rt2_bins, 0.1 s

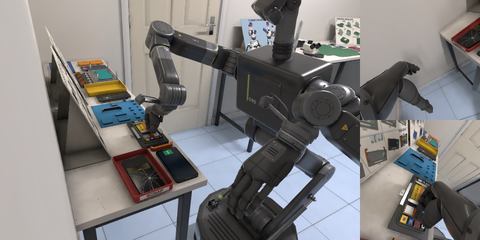R 465 -196 825, 15 -2 -99, -12 -99 0, 0, tips 18 35 106, 19 53 108, 6 44 70, -10 40 63, -21 40 57. L 453 302 939, 0 0 -100, -100 0 0, 96, tips 15 12 123, 21 -106 124, 4 -106 125, -13 -107 122, -28 -104 102. Base. Camera 815 553 1341, -47 -73 -49, -85 52 6

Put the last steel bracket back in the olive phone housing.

0 128 128 128 128 128 128 255 128 128 128 128 128 128 128 128 128 128 128 128 128 128 128 128 128 128 128 128 128 0 128 128 128 128 128 128 128 128 128 128 128 128 128 128 128 128 128 128
